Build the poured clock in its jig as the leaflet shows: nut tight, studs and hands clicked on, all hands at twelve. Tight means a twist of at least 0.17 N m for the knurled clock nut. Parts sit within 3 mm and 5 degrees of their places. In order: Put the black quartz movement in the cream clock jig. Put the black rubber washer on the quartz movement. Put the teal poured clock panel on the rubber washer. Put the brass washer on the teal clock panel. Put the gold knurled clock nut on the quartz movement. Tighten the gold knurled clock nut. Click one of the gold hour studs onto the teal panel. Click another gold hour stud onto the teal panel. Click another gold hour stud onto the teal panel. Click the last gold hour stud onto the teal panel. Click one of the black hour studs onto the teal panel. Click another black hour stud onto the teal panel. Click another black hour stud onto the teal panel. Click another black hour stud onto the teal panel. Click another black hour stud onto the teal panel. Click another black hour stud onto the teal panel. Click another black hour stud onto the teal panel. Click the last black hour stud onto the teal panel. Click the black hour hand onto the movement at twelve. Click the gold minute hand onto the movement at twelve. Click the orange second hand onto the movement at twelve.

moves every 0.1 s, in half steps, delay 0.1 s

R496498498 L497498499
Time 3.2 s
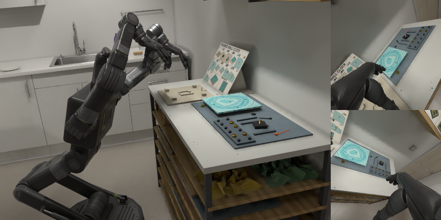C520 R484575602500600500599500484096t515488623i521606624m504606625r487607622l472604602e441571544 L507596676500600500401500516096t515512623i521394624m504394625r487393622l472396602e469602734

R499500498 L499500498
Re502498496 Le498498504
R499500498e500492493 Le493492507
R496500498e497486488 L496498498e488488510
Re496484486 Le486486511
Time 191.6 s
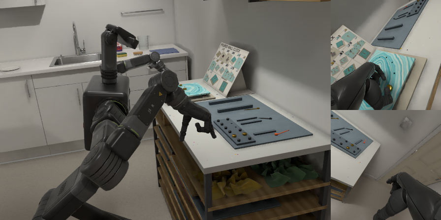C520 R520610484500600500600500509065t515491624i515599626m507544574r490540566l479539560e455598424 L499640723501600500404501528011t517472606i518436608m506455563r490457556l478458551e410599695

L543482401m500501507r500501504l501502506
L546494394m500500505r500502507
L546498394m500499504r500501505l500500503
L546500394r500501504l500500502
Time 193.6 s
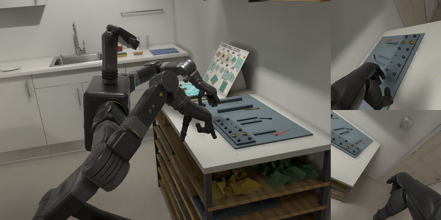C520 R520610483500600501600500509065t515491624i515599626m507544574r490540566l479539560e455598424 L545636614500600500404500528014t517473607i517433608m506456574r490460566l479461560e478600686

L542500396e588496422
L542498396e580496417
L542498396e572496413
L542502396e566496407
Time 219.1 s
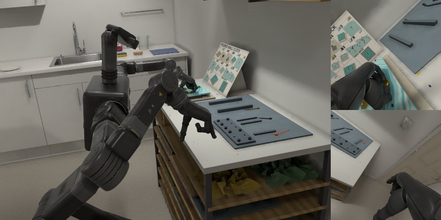C520 R520610483500600501600500509065t515491624i515599626m507544574r490540566l479539560e455598424 L526647709500600500401500490006t517468607i518440608m507455563r490457556l478459551e424599698

L502498496
hold
hold
L502502499
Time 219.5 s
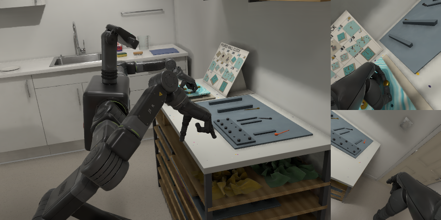C520 R520610484500600501600500509065t515491624i515599626m507544574r490540566l479539560e455598424 L526647709500600500401500490006t517468607i518440608m507455563r490457556l478459551e425599698

L502504499
L501504497
L501506497
hold
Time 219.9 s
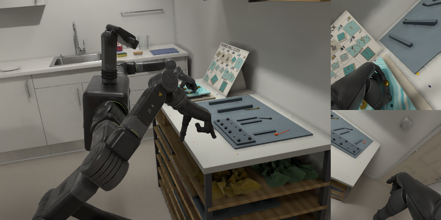C520 R520610483500600501600500509065t515491624i515599626m507544574r490540566l479539560e455598424 L526647709501600500401501490006t517468607i518439608m507455563r490457556l478459551e425599698

hold
L503504498
L503500498
L503498498
L503496498
L502494496
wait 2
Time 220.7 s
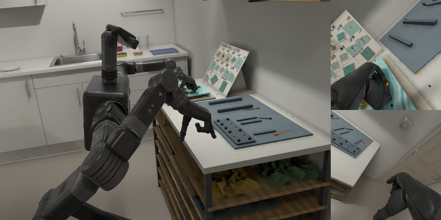C520 R520610484500600500600500509065t515491624i515599626m507544574r490540566l479539560e455598424 L526647709500600500401500490006t517468607i518440608m507455563r490457556l478459551e425599698

L503498498t501495497i501506497
L503500498t500498499i500502499
Lt500501500i500499500
L502496496t500502500i500498500
L504480495t500502500i500498500
L506460487500502500500t500503500i500497500
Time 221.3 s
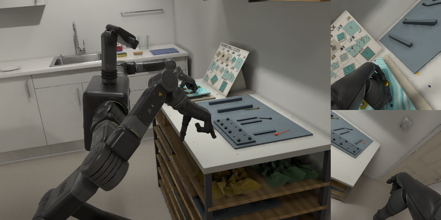C520 R520610483500600501600500509065t515491624i515599626m507544574r490540566l479539560e455598424 L526647709500600500401500490008t517470607i518438608m507455563r490457556l478459551e425599698

L515446461500506500500t500504500i499495500m500501502r500501501l500501501
L524446434500508500500t500503500m500501505r500501502l501503503
L532462410500510500500m500502507r500502506l500501504
L536482398500512500500m500501507r500501504l500501503
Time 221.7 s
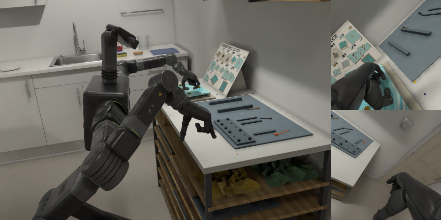C520 R520610483500600501600500509065t515491624i515599626m507544574r490540566l479539560e455598424 L529638701501600500400501493014t517474607i517434608m507456565r490458557l478460552e427599698

L540494393500514500500m500500506r500503504l500499504
L540498393498514501500r500502503l501501504
L539500391498512501500m500500503r500501503
L537500392500512500500r500500502l501501502
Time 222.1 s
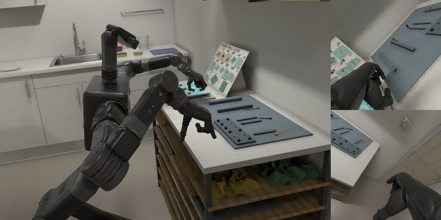C520 R520610483500600501600500509065t515491624i515599626m507544574r490540566l479539560e455598424 L537636679501600500400501503014t517474607i517433608m507457573r490461562l478460557e437601698

L537500392500514500500r500500502l500500502e574504490
L538498394500514500500r500500502
L538496394500514500500r500499501
L537498392500512500500r500499501
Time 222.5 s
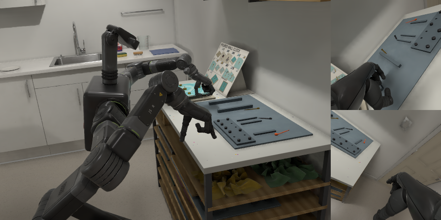C520 R520610483500600501600500509065t515491624i515599626m507544574r490540566l479539560e455598424 L546636654500600500401500513014t517474607i517433608m507457574r490461565l479461560e457602695

L537500392500512500500
L538500394499514498500
L538498394499514498500e583500458
L538498394500512500500e583496451
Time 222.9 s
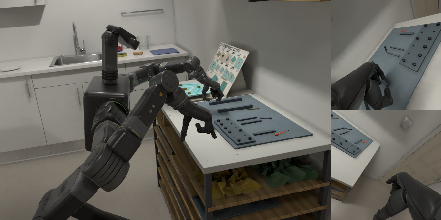C520 R520610483500600501600500509065t515491624i515599626m507544574r490540566l479539560e455598424 L553636634500600500402500522014t517474607i517433608m507457574r490460566l479461560e471604690

L537498395500512500500e581498445
L536500393500514500500e578500440
L536498393499514498500
L537496395499512498500
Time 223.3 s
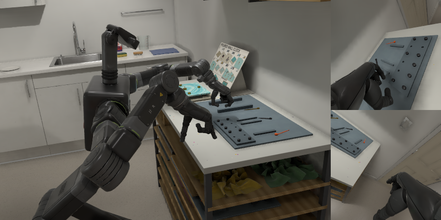C520 R520610483500600501600500509065t515491624i515599626m507544574r490540566l479539560e455598424 L562636608499600500405499532014t517474607i517433608m507457574r490460566l479461560e492603675

L537498395499512498500
L537498395499514498500
L536498393499514498500e555492416
L535498396499512498500
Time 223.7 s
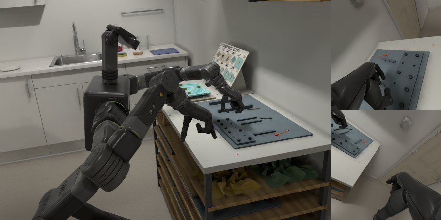C520 R520610483500600501600500509065t515491624i515599626m507544574r490540566l479539560e455598424 L569636588500600500408500540014t517474607i517433608m507457574r490460566l479461560e503604662

L535500396499512498500
L535508399499512498500
L531528408501512497500
L526548426501510497500
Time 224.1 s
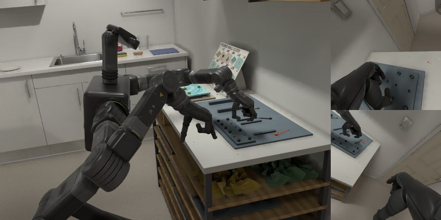C520 R520610483500600501600500509065t515491624i515599626m507544574r490540566l479539560e455598424 L577637566499600500412500548014t517474607i517433608m507457574r490460566l479461560e512603642

L515554457
L505546485499502498500e502518484
L500526500
hold
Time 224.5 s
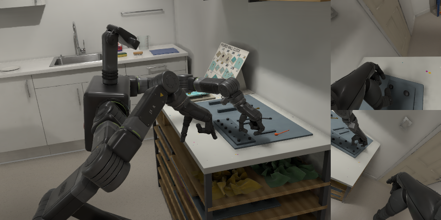C520 R520610483500600501600500509065t515491624i515599626m507544574r490540566l479539560e455598424 L581647555500600500415500553014t517474607i517433608m507457574r490460566l479461560e515607632

hold
hold
hold
hold
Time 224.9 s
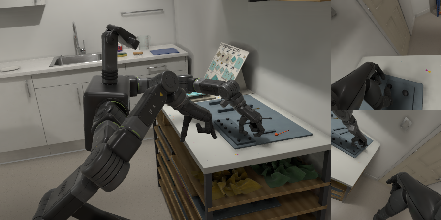C520 R520610483500600501600500509065t515491624i515599626m507544574r490540566l479539560e455598424 L581648555500600500415500553014t517474607i517433608m507457574r490460566l479461560e515607632

L496496505
hold
hold
hold
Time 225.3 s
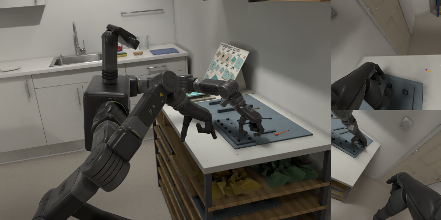C520 R520610483500600501600500509065t515491624i515599626m507544574r490540566l479539560e455598424 L581648555501600500415500553014t517474607i517433608m507457574r490460566l479461560e514607633

L497512502t500499499i500501499
L495524503t501494498i501505498m500500499r500500499l500500499
L495524503t500497499i500502500m500499500r499500500l501500500
L497514502t500496499i500503499m500500499l500500499
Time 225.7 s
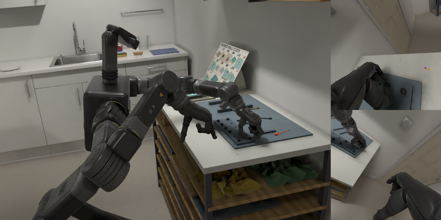C520 R520610483500600501600500509065t515491624i515599626m507544574r490540566l479539560e455598424 L580652555500600500415500553010t517471606i518435607m507457574r490460566l478461559e514609633

L497506502t501491497i502508497m500500497r500499498l500499498
Lt500502500i500501500m499500500r500500501l500499500
Lt501497499i501505499m500500499r500500499l501500499
Lt500505502i499495502m500500502r500500501l500500501
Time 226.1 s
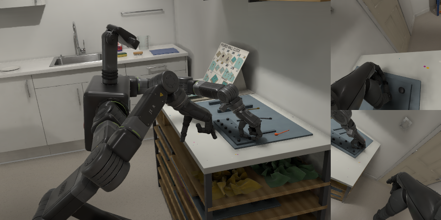C520 R520610483500600501600500509065t515491624i515599626m507544574r490540566l479539560e455598424 L580653555500600500415500553004t518467605i519439606m506457572r490460565l478460559e514610633

Li499497502l500501501
Lr500500501
Lt500496501i500504501
hold
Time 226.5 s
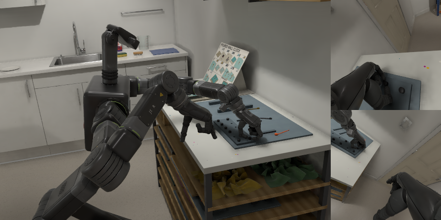C520 R520610483500600501600500509065t515491624i515599626m507544574r490540566l479539560e455598424 L580653555501600500415500553009t518470606i518437608m506457574r490460566l478461560e514610633

Li501505500
Lt500497500i501505500
Lt500503499i500501499
Lt500500498i500503498r500500499l501500499
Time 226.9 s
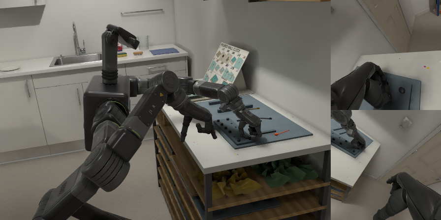C520 R520610483500600501600500509065t515491624i515599626m507544574r490540566l479539560e455598424 L580653555501600500415501553002t518466607i519441608m506457574r490460566l478461560e514610633

Lt501496497i501505497m500500497r500500497l501500497
Lt501492496i501506497
Lm500500497r500500497
Lt500493497i501507497m500500497r500500497l501499497
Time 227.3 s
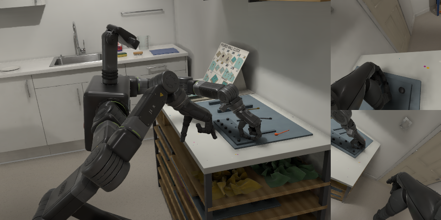C520 R520610483500600501600500509065t515491624i515599626m507544574r490540566l479539560e455598424 L580653555500600500415500553001t518466606i519442607m506457571r490460563l479461557e514610633

Lm500500497
Lm500500497r500500497
Lm500500497r500499497l500500498
L499494503
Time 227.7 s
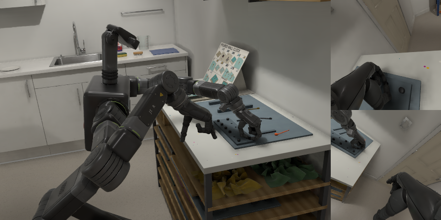C520 R520610483500600501600500509065t515491624i515599626m507544574r490540566l479539560e455598424 L580653555500600500415500553001t518466606i518443608m507457568r490460560l479460554e514610633

L499490503m500500497r500499497l500500498
L498486501
L497484502
L497482502m500499498r500499499l500499499
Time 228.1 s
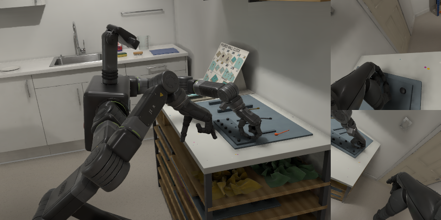C520 R520610483500600501600500509065t515491624i515599626m507544574r490540566l479539560e455598424 L580651555501600500415500553001t518466606i518443608m507457565r490459557l479460552e514610633

L498480501
L498478501
L498482501t501493497m500499499r499499499l500499499
hold
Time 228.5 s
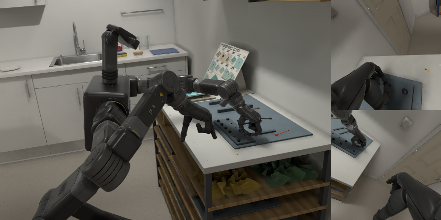C520 R520610483500600501600500509065t515491624i515599626m507544574r490540566l479539560e455598424 L580648555501600500415501553002t518466606i518443608m507456563r490458557l478459551e514608633

hold
hold
L495482510
L492464524500498500500
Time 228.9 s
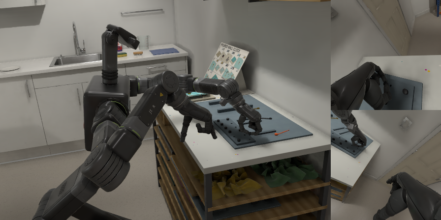C520 R520610483500600501600500509065t515491624i515599626m507544574r490540566l479539560e455598424 L580647555500600500415500553002t518466606i518443608m507455562r490458556l478458551e514607633

L486448548500496500500
L478446569500494500500
L473458591500492500500e475480578
L469478603498490501500e466488587
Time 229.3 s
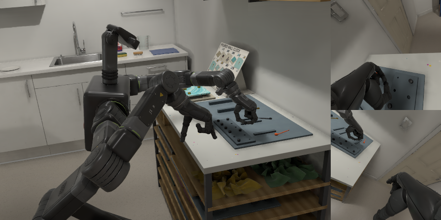C520 R520610483500600501600500509065t515491624i515599626m507544574r490540566l479539560e455598424 L577637567501600500413501550002t518466606i518443608m507455562r490458556l478458551e512604641

L470492608499490503500
L468496609501490502500
L469500606501490502500
L469498606500490500500
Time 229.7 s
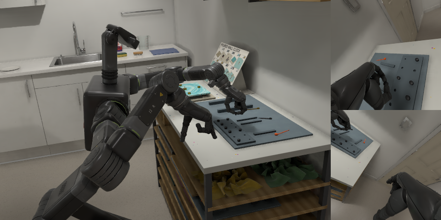C520 R520610483500600501600500509065t515491624i515599626m507544574r490540566l479539560e455598424 L571636589501600500410501543002t518466606i518443608m507455562r490458556l478458551e504603660

L468498609500490500500e440500572
L468498609500490500500e436496567
L468498609500490500500e433498562
L468498609501490502500e430500557
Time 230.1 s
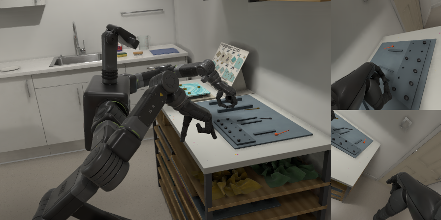C520 R520610483500600501600500509065t515491624i515599626m507544574r490540566l479539560e454598424 L565636612501600500407501536002t518466606i518443608m507455562r490458556l478458551e491604676

L468498609501490502500e430500550
L470498608498490501500e426498548
L468500609498490501500
L470498608500490500500
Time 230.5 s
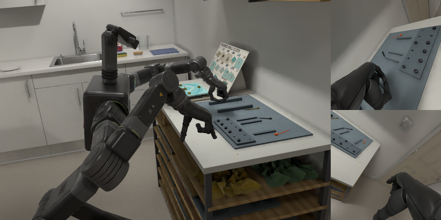C520 R520610483500600501600500509065t515491624i515599626m507544574r490540566l479539560e455598424 L557636638500600499404501528002t518466606i518443608m507455562r490458556l478458551e471604690

L470498608500490500500
L469498606501490502500
L470498605501490502500
L471498607500490500500
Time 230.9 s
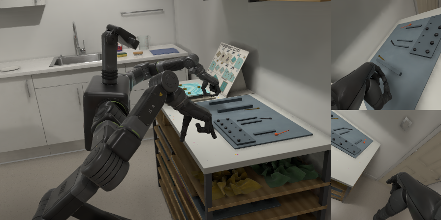C520 R520610483500600501600500509065t515491624i515599626m507544574r490540566l479539560e455598424 L552636658500600500402500522002t518466606i518443608m507455562r490458556l478458551e460603694

L470500608500490500500
L469498606500490500500
L469498606500490500500
L471498607503490501500
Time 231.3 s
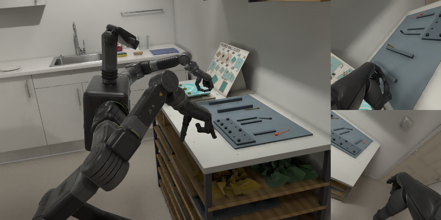C520 R520610483500600501600500509065t515491624i515599626m507544574r490540566l479539560e455598424 L546636681500600499401500514002t518466606i518443608m507455562r490458556l478458551e448603697

L471500607503490501500
L470502605500490500500
L472512600500490500500
L476522587500490500500
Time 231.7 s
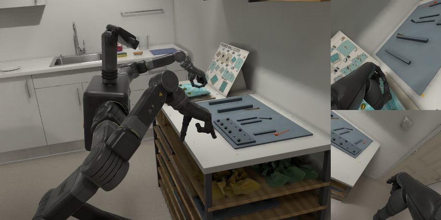C520 R520610483500600501600500509065t515491624i515599626m507544574r490540566l479539560e455598424 L539636703500600500400500507002t518466606i518443608m507455562r490458556l478458551e440602698

L483530559
L490530533
L496520512503498501500
L499506503
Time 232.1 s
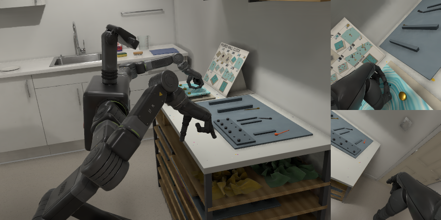C520 R520610483500600501600500509065t515491624i515599626m507544574r490540566l479539560e455598424 L536643715500600500400500504002t518466606i518443608m507455562r490458556l478458551e438602698

hold
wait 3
L502498496
L504498495
hold
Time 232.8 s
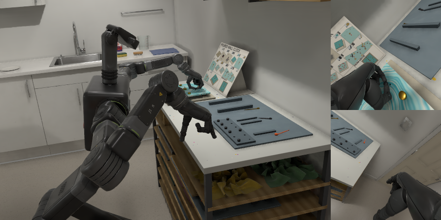C520 R520610483500600501600500509065t515491624i515599626m507544574r490540566l479539560e455598424 L536643715500600500400500503002t518466606i518443608m507455562r490458556l478458551e438602698

L501498497
hold
hold
L500504500
L501510502
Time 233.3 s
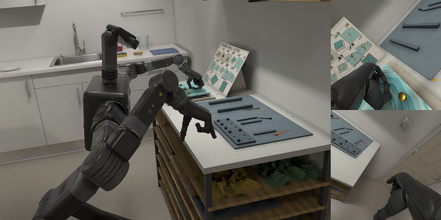C520 R520610483500600501600500509065t515491624i515599626m507544574r490540566l479539560e455598424 L537643715500600500400500503002t518466606i518443608m507455562r490458556l478458551e438602698

L501512502
L502510499
L501508497
L501506497
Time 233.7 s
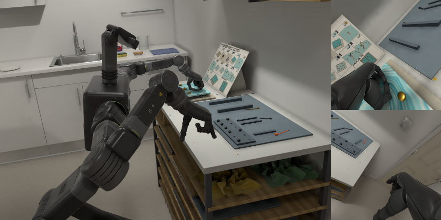C520 R520610483500600501600500509065t515491624i515599626m507544574r490540566l479539560e455598424 L537645715500600500400500503002t518466606i518443608m507455562r490458556l478458551e438602698

L500504500
L500504500
hold
hold
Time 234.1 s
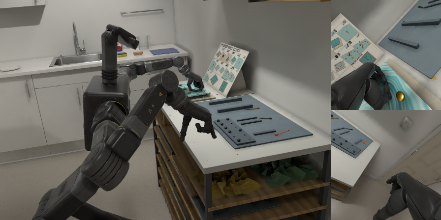C520 R520610483500600501600500509065t515491624i515599626m507544574r490540566l479539560e455598424 L537647715500600500400500503002t518466606i518443608m507455562r490458556l478458551e438602698

hold
L499500498t501494498i501508496r500499500
L499504498
L502506499
L502506499
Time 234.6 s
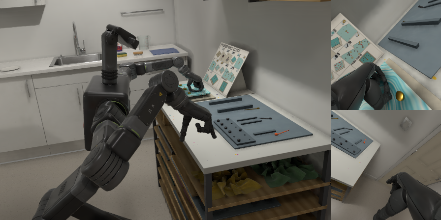C520 R520610483500600501600500509065t515491624i515599626m507544574r490540566l479539560e455598424 L537648715500600500400500503002t518466606i518443608m507455562r490457556l478458551e438602698

hold
L499504498
L499502498498500501500
L499500498
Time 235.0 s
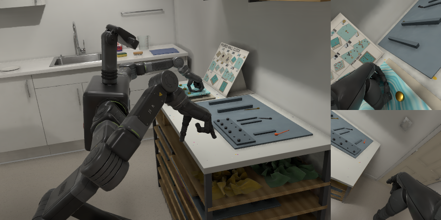C520 R520610483500600501600500509065t515491624i515599626m507544574r490540566l479539560e455598424 L537648715501600500400501503002t518466606i518443608m507455562r490457556l478458551e438602698

L499496498
L499494498
hold
hold
L502496499t501496499i501504498
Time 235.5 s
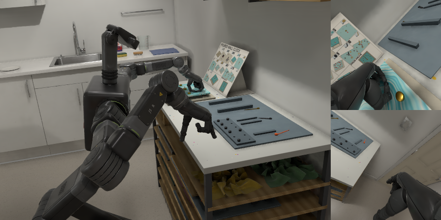C520 R520610483500600501600500509065t515491624i515599626m507544574r490540566l479539560e455598424 L537648715500600500400500503002t518467607i518443608m507455562r490457556l478458551e438602698

L502498499t500500499i500500499
Lt500501500i500499500
L499496498t500502500i500498500
L500480496t500503500i500498500
L502460489t500503501i499497500
L508448464500504500500t500502500i499495500m500501502r500501502l500501501
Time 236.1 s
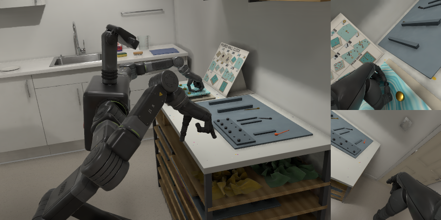C520 R520610483500600501600500509065t515491624i515599626m507544574r490540566l479539560e455598424 L537646715500600500400500503006t518469607i518441608m507455562r490457556l478458551e438602698

L514446436500508500500m500501507r500503503l500501503
L515462414500508500500m500502507r500502506l501502506
L520480399500508500500t499500499m500501507r500501504e513496501
L521494393500510500500m500500505r500500503l501500502e519496500
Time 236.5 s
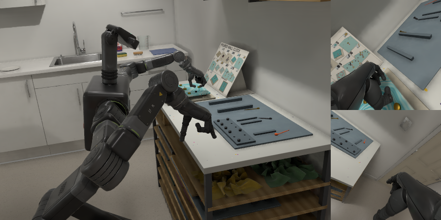C520 R520610483500600501600500509065t515491624i515599626m507544574r490540566l479539560e455598424 L539636703501600500400501507009t518471607i518436608m507456568r490460559l478460554e439602698

L521496393500510500500m500500504r500500502l500500502e525498498
L521498393500510500500r500500502l500501502
L521498393500510500500r500500502
L521500396500510500500m500500501r500500502l501500502
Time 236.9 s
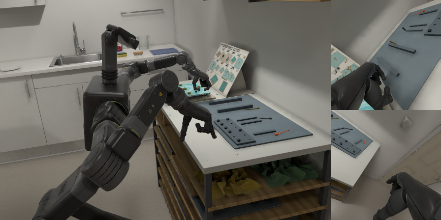C520 R520610483500600501600500509065t515491624i515599626m507544574r490540566l479539560e455598424 L543636680501600500401501514009t517471606i518436608m507457573r490459563l478461557e444601698

L520500394498510501500r500500502
L520500394498510501500r500500502
L521498393500510500500
L521498393500510500500
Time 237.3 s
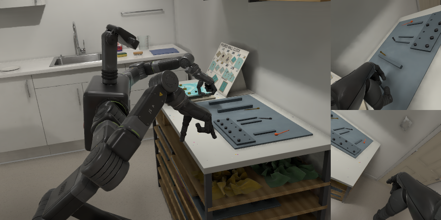C520 R520610483500600501600500509065t515491624i515599626m507544574r490540566l479539560e455598424 L548636658500600500402500521009t517471606i518436608m507457574r490460565l479461559e455603696

L521498396500510500500e566500476
L520498394500510500500e568498473
L521498393499510498500e571500466
L520500394500510500500e572502460
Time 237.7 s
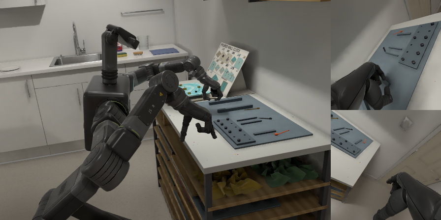C520 R520610483500600501600500509065t515491624i515599626m507544574r490540566l479539560e455598424 L552636635500600500404500528009t517471606i518436608m507457574r490460566l479461559e469603691

L519498397500510500500
L519498397500510500500
L519498397499510498500
L520498394499510498500
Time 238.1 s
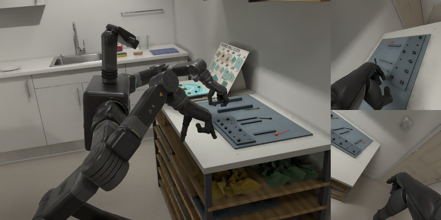C520 R520610483500600501600500509065t515491624i515599626m507544574r490540566l479539560e454598424 L557636613500600500406500535009t517471606i518436608m507457574r490460566l479461559e485604681

L520498394500510500500e566494436
L520498394500510500500e562492431
L519498397499510498500e557494427
L518498395499510498500
